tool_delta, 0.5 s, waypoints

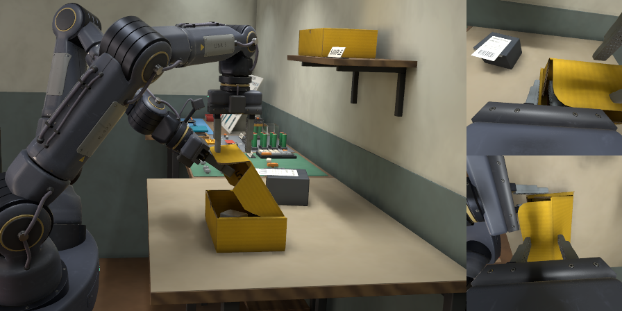R 6 213 1198, 0 100 0, 99 0 16, 55. L -4 282 1279, 82 56 11, 15 -2 -99, 18. Base. Camera 404, 1 19 98, 100 -3 0

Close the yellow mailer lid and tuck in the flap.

R500500500500500500499 L502504477500500499500 B500500500
